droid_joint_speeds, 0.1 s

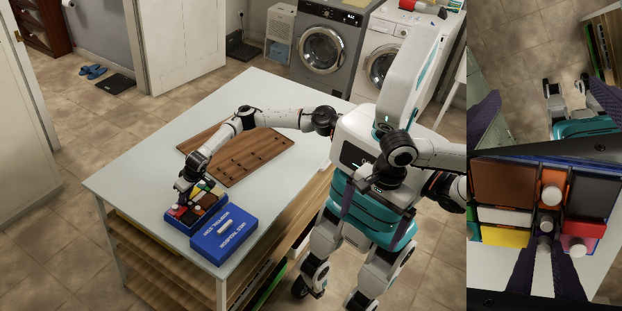R joints 57 65 -60 82 -121 89 -85, 490 -540 79, 5 -31 -95, 99 17 0, 21. L joints 154 22 -126 79 -34 100 -138, 412 156 483, 0 0 -100, 0 -100 0, 128. Torso joints 390. Base. Camera 1081 378 1259, -51 -55 -66, -74 67 1

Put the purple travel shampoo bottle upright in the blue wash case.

[0.00, 0.00, 0.00, -0.01, 0.00, 0.00, -0.01, 0.72, -0.01, -0.01, 0.00, -0.01, 0.00, 0.00, 0.00, 0.00, -0.001, 0.000, 0.000, 0.00]
